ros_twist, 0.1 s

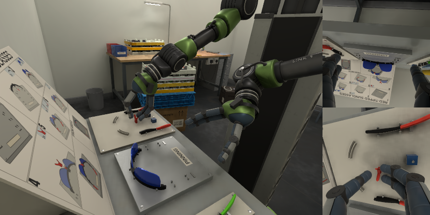R 340 -273 32, 27 -10 -96, -94 16 -29, 16, tips 0 -17 146, 12 16 146, -12 16 147. L 276 -22 51, 77 -28 -57, 29 95 -6, 126, tips 0 75 145, 12 -74 147, -12 -74 147. Base. Camera 614 184 313, -59 -69 -43, -77 63 4

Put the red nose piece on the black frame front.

right_twist: {linear: {x: 0.001, y: -0.003, z: -0.019}, angular: {x: 0.00, y: 0.00, z: 0.00}}
right_gripper: {position: 0.016}
right_thumb: {thumb_x: 0.000, thumb_y: 0.000, thumb_z: 0.000}
right_index: {index_x: 0.000, index_y: 0.000, index_z: 0.000}
right_middle: {middle_x: 0.000, middle_y: 0.000, middle_z: 0.000}
left_twist: {linear: {x: 0.000, y: 0.000, z: 0.000}, angular: {x: 0.00, y: 0.00, z: 0.00}}
left_gripper: {position: 0.126}
left_thumb: {thumb_x: 0.000, thumb_y: 0.000, thumb_z: 0.000}
left_index: {index_x: 0.000, index_y: 0.000, index_z: 0.000}
left_middle: {middle_x: 0.000, middle_y: 0.000, middle_z: 0.000}
cmd_vel: {linear: {x: 0.000, y: 0.000}, angular: {z: 0.00}}
